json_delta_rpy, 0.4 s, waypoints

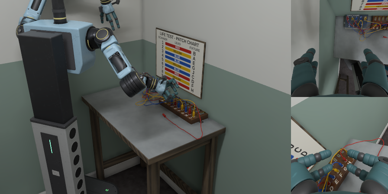R 293 -546 178, 32 -88 -35, -88 -14 -44, 30, tips 19 -23 109, 19 23 109, -19 23 109, -19 -23 109. L 446 -61 500, 29 2 -96, -51 -84 -17, 112, tips 19 66 131, 19 -66 131, -19 -66 131, -19 66 131. Base. Camera -1132 -926 853, 84 34 -43, 37 -93 -2

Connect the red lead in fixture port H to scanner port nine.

{"right": {"position": {"x": 8.0, "y": 32.9, "z": -39.5}, "rotation": {"roll": 36.6, "pitch": -4.6, "yaw": -17.6}, "thumb": {"thumb_x": 0.0, "thumb_y": -0.7, "thumb_z": 0.2}, "index": {"index_x": 0.0, "index_y": 0.8, "index_z": 0.2}, "middle": {"middle_x": 0.0, "middle_y": 0.5, "middle_z": 0.3}, "ring": {"ring_x": 0.0, "ring_y": -0.3, "ring_z": 0.2}}, "left": {"position": {"x": 0.0, "y": 0.0, "z": -0.1}, "rotation": {"roll": 0.0, "pitch": -0.1, "yaw": 0.0}}, "base": {"forward": -0.1, "left": 0.1, "turn_left": 0.0}}
